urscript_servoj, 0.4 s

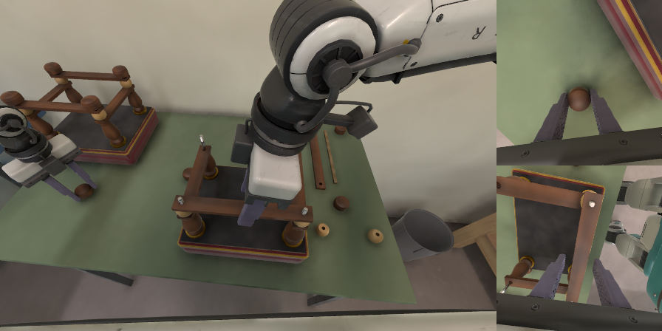R joints 112 25 -95 124 -74 71 12, 312 -5 223, 2 20 -98, -100 9 0, 52. L joints 89 67 -111 81 -87 69 -110, 466 469 27, 0 0 -100, 82 -57 0, 40. Torso joints 378. Base. Camera 145 -2 540, 62 -2 -79, -3 -100 0
servoj([1.9519, 0.4408, -1.6661, 2.1556, -1.2883, 1.2445, 0.2064]) # right
rq_move(152) # right
servoj([1.5575, 1.1635, -1.9340, 1.4212, -1.5157, 1.1976, -1.9248]) # left
rq_move(175) # left
set_torso([0.378])
set_base([0.000, 0.000, 0.0000])

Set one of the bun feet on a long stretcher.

servoj([1.9473, 0.7512, -1.5968, 2.2037, -1.1400, 1.4288, -0.4014]) # right
servoj([1.6957, 1.2179, -1.8916, 1.7251, -1.5572, 1.3645, -1.6788]) # left
rq_move(194) # left
set_base([0.000, 0.000, 0.0001])
